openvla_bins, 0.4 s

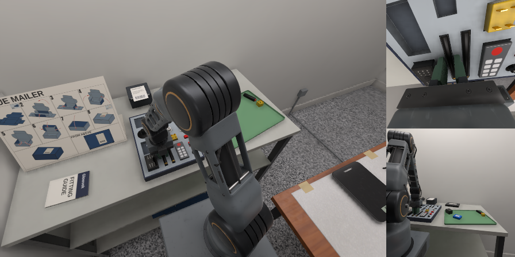R -130 104 730, 0 64 77, 92 -30 25, 18. Base. Head -21 50. Camera 672, 0 -64 -77

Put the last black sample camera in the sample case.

128 124 123 128 128 128 49 128 128 128 128 128
